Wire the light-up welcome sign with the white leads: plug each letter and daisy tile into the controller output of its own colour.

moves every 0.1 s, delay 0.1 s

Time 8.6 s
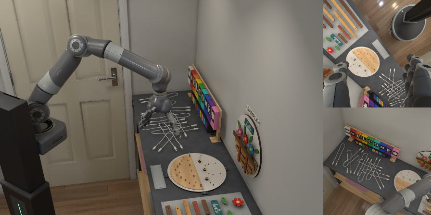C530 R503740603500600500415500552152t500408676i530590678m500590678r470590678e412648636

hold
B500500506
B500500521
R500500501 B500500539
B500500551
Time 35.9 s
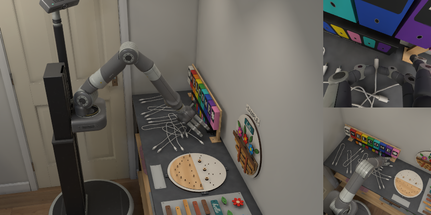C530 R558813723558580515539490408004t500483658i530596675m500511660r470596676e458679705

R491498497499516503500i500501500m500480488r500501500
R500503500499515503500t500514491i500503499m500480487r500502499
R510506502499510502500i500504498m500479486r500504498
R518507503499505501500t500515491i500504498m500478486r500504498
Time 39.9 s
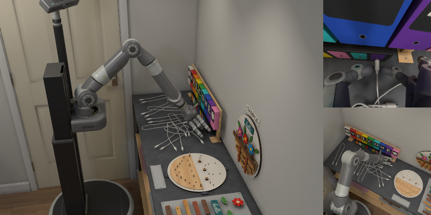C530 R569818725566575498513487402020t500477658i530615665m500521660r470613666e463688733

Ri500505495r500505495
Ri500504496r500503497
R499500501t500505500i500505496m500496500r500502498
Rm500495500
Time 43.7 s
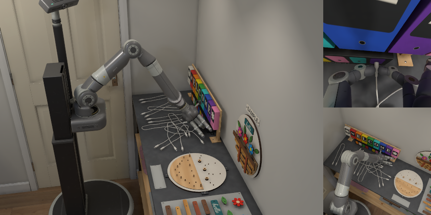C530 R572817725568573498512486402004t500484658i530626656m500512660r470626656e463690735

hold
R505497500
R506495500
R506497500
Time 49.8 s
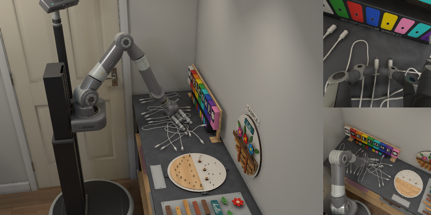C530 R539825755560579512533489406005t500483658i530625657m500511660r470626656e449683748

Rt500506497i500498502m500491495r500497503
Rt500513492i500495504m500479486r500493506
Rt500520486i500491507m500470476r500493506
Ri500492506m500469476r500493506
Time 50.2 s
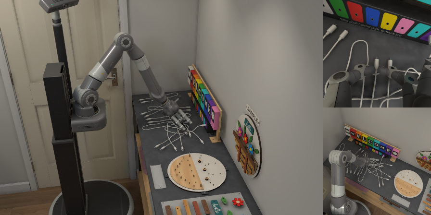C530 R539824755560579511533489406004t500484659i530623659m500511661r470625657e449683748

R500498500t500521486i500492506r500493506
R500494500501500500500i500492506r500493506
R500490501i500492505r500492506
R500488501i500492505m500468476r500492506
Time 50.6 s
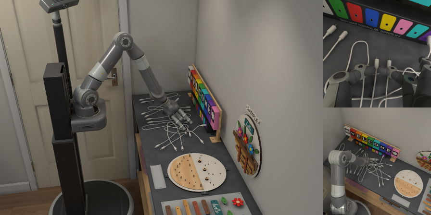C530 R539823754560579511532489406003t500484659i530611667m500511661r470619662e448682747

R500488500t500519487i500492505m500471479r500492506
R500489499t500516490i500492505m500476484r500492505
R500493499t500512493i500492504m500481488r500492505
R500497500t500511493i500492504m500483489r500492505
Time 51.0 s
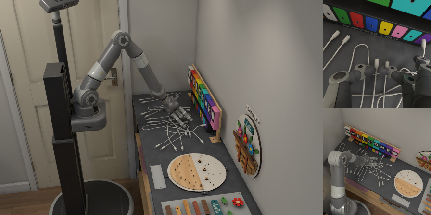C530 R539818754560579512532489406003t500484659i530603673m500511661r470610668e446679745

Rr500492505
Ri500495502r500492504
Ri500497501r500496502
hold
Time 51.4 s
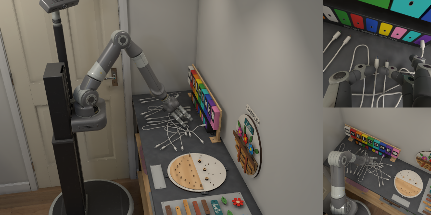C530 R539817755560579512532489406003t500484659i530595676m500511661r470600674e446678744

R495496497500506500500i500501500r500497501
R489490494499514500500
R485486495499517500500t500512493m500482489
R485486495499517500500t500514491m500479486r500498500
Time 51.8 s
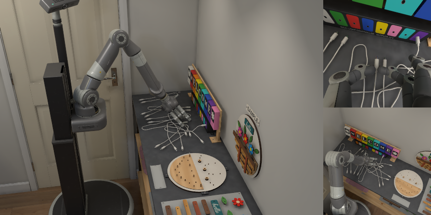C530 R537816753560580505523489403003t500484659i530595677m500511661r470596676e441678749

R487488493499518500500t500516490m500476484r500499500
R487488494498517500500t500518488m500473481
R485487495498518500500t500519487m500471478
R484486493498520500500t500521485m500468475
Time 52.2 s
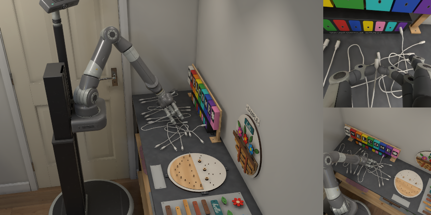C530 R530810750559580489498488401003t500484659i530595677m500511662r470594676e426679763

R483486492498521500500e458526542
R481487489498523500500
R478489485498525500500
R475494480498527500500
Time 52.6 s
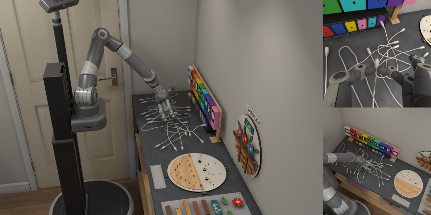C530 R522804746552580470467487407003t500484659i530595677m500511662r470594676e409688779

R473498476498527500500
R473501473498527501500
R473503471498527501500
R474504470498527501500
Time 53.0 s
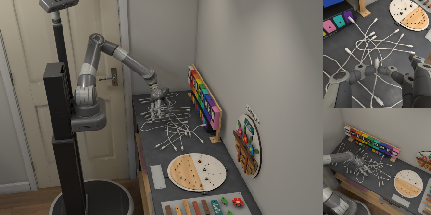C530 R509802734533579449429485431003t500484659i530595677m500511661r470594676e400705792

R474505471499527502500e513518508
R477508472499527502500e521517506
R481510473499527502500
R484512475499527502500
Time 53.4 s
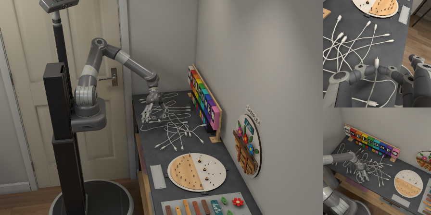C530 R497805721509579439408483465003t500484659i530595677m500511661r470594676e408713795

R486514476499527502500
R488515477500527502500
R489515478500526502500
R490515480500523501500
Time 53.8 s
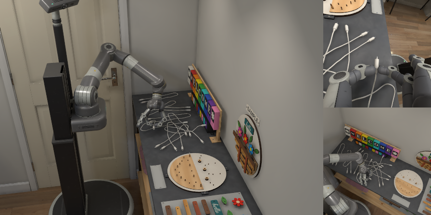C530 R491812711481578441402481505003t500484659i530595677m500511661r470594676e425721794

R491515483500519501500
R494515488501513501500
R496516493501508500500
R498516497500504500500t500520486m500470477
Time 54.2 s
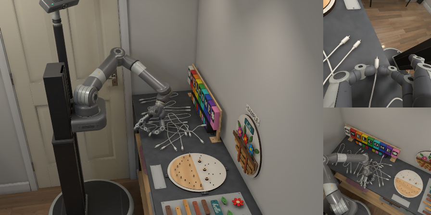C530 R487818705466578447407479529003t500484659i530595677m500511661r470594676e434726792

R499515499t500517489i500498500m500474482r500496502
R500509500t500513491i500496501m500479486r500493503
Rt500511493m500483489r500496502
Ri500499500r500501500
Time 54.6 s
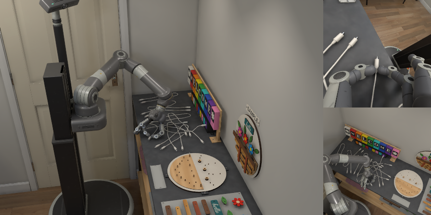C530 R486824704464578448408479532003t500484659i530592677m500511662r470590678e437730792

Ri500501499r500503499
hold
Ri500503499r500502499
Rt500506497i500501500m500491495r500501500
Rt500500499i500499501m500499500r500499500
Rt500498500m500502500
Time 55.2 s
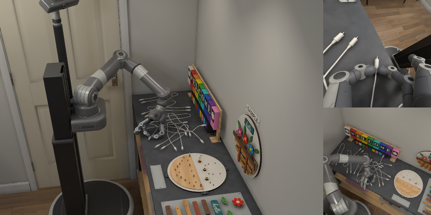C530 R486824704465578448408479532003t500484659i530593676m500511662r470593677e437730792

Rt500497500m500503500
Rt500496500i500499500m500505500
Rt500491499i500513493m500510499r500513494
Rt500495499i500517491r500521489
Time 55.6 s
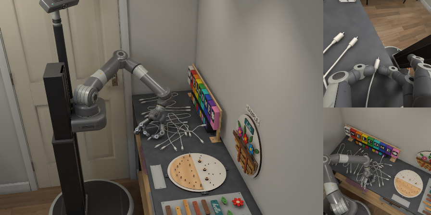C530 R486824704465578448408479532008t500481659i530591678m500513662r470591678e437730792

Ri500523487r500520488
Ri500519488m500502499r500516490
Ri500515489r500512491
R500494500i500509493r500509493
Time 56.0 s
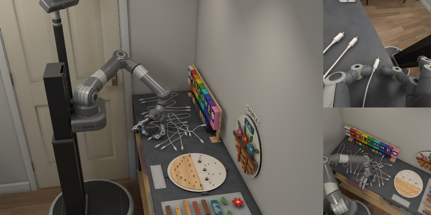C530 R486824704465578448408479532021t500476658i530617663m500521660r470616664e437730792

R500483499i500506495r500507494
R501474500500499500500r500505496
R502471502500497500500e491478497
R504473505500494500500
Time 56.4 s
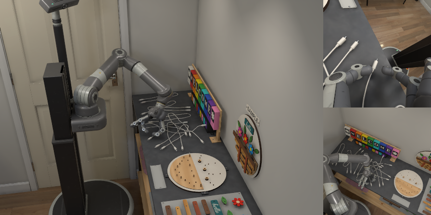C530 R487815704465578448407479531022t500476658i530624657m500521660r470624657e434723791

R508476508500489500500
R512482513500483499500
R516488517499477499500
R518494519499474499500
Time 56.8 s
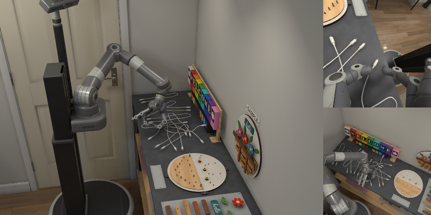C530 R490806708475579444403480515022t500476658i530624657m500521660r470625657e427717792

R520496520500472498500
R521497521500471498500
R520496520500471498500
R520497521501471498500
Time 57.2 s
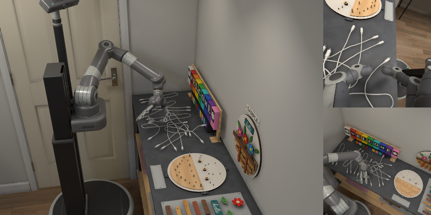C530 R500804717502579438405482473022t500476658i530624657m500521660r470625657e413713794

R520497520501471498500e481474490
R521497520501470498500
R521497520501470498500
R521497519501471499500
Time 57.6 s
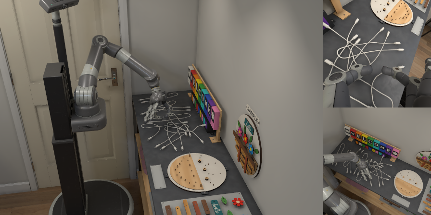C530 R511803727534579449430484430022t500476658i530624657m500521660r470625657e405699788

R521497519502471499500
R522497518502471499500
R521497517502471499500
R520498517503473499500
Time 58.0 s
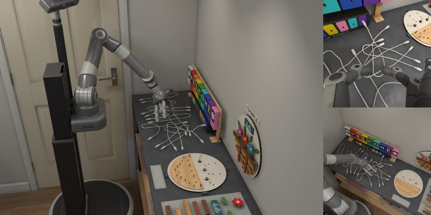C530 R521801736553579470468486406022t500476658i530624657m500521660r470625657e412681772

R517500514503478500500
R516502511502482500500
R515508510501485500500
R515515508502487500500
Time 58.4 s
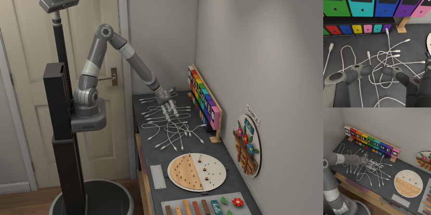C530 R529802743560579490499488401022t500476658i530624657m500521660r470625657e425672754

R513524506502492500500
R511529502501496500500e531514497
R506522501e520512502
R502509500501500500500e508504499
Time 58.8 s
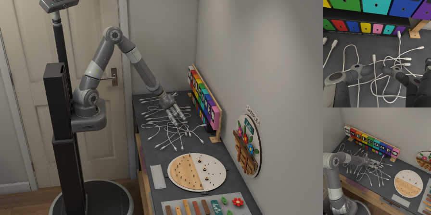C530 R534811745561579497510489401022t500476658i530624657m500521660r470625657e435675750

Re502500498
hold
hold
R506507500
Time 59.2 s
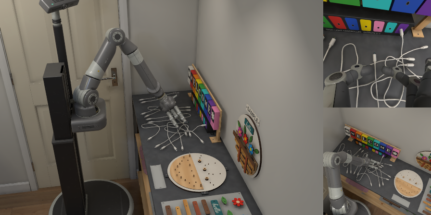C530 R535814745561579497510489401022t500476658i530624657m500521660r470625657e438676750

R514515502500501500500
R516519503500502500500
R513518503
R508515502
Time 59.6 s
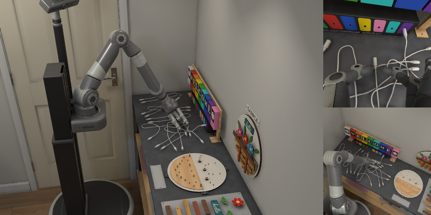C530 R539819746560580496508489401022t500476658i530624657m500521660r470625657e443681753

R504514501
R502509500
R501503500
hold
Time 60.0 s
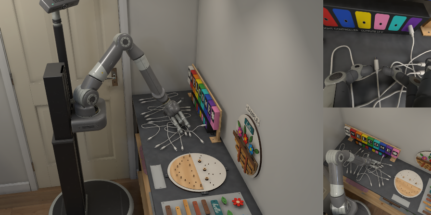C530 R542825746561579496508489401021t500477658i530624657m500521660r470625657e448686754

R500501499
Rt500502500m500498500
Rt500504500m500495500
hold
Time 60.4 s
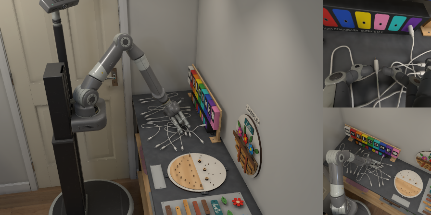C530 R542825746561579497508490401020t500477658i530624657m500520660r470625657e448686754

Rt500504500m500495500
Rt500503500m500495500
Rt500503500m500495500
Rt500503500m500495500
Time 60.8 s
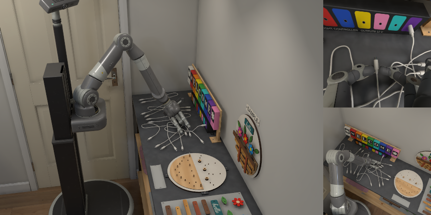C530 R542825746561579496508490401009t500482657i530624657m500514660r470625657e448686754

Rt500504500m500495500
Rt500501500m500499500
R500501500t500503498i500498502m500495497r500498502
R500501500t500503498i500496503m500494497r500496504
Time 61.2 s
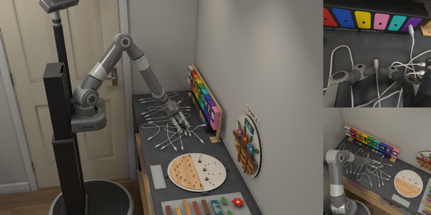C530 R542825746561579496508490401005t500483658i530624657m500511660r470624657e448686754

R500497500i500495504r500495504
R500492500i500495504m500493497
R500489500t500504498i500496504r500497502
R500488500t500505498i500495504m500492496r500494504
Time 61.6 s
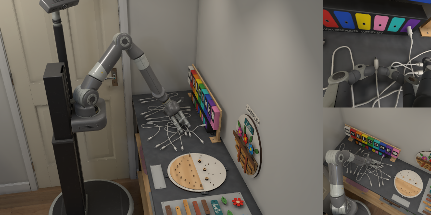C530 R542823746561579496508489401004t500483658i530619661m500511660r470619661e447685754

R500488500i500493505m500491495r500493505
R500489500t500506497i500496503m500490495r500493505
R501492500t500507496i500494504m500490494r500494504
Ri500494504m500489494r500494504
